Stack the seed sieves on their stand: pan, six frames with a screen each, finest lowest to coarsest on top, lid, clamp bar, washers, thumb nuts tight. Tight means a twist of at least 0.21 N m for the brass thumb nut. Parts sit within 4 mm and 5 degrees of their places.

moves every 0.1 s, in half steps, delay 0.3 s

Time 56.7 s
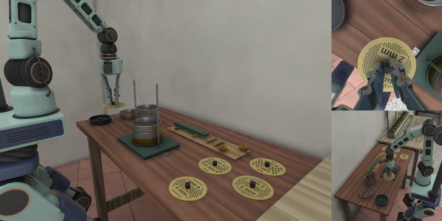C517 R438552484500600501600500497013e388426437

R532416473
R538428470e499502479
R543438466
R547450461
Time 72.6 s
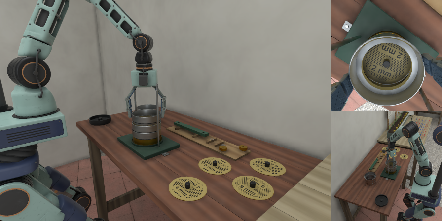C517 R479565452499600500600501497119e413436458

R500502500500500500500
hold
hold
R500502500500500500519
hold
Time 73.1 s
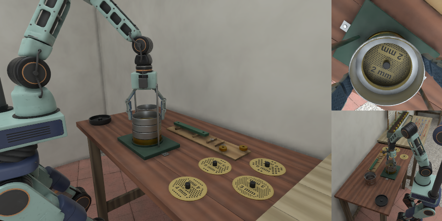C517 R479566452500600500600500497119e414437460

hold
hold
R500498500
R500486500
R500470500
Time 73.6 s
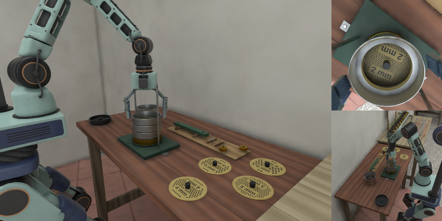C517 R479566452500600500600500497138e414437460

R500442500
R500418500
R499402498
R499394498
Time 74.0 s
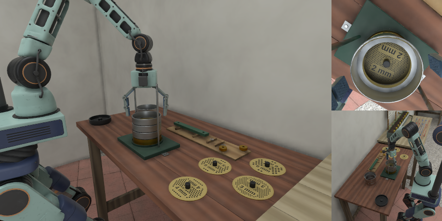C517 R479563452500600500600500497138e412436458

R500390500
R499392498
R499396498
R500408500
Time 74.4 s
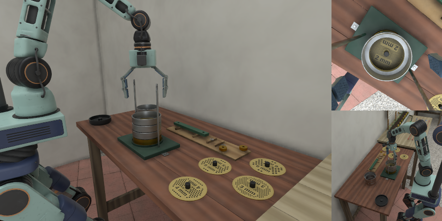C517 R479542452501600501600499497138e401430448

R500434500
R500462500
R501482502
hold
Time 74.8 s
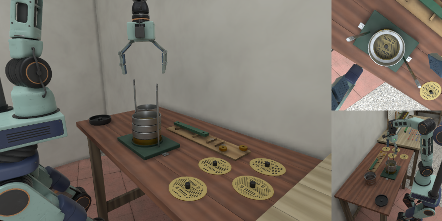C517 R479520452501600501600499497138e394427439

hold
hold
hold
B500498500
